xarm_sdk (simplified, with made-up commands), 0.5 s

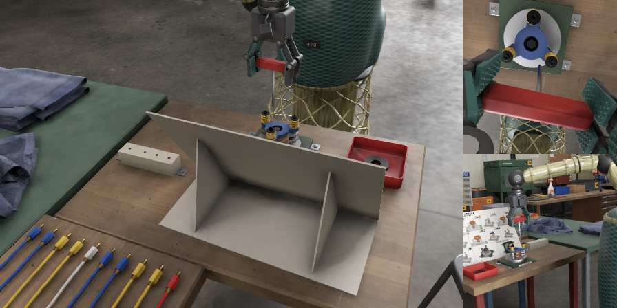R 723 28 215, 0 0 -100, -18 -98 0, 82. Camera 1534 290 658, -71 -34 -62, -38 92 -7
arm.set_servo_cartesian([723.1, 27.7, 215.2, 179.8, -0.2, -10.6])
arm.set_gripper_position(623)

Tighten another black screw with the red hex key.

arm.set_servo_cartesian([724.2, 47.3, 216.1, 179.8, 0.1, 50.9])
arm.set_gripper_position(551)
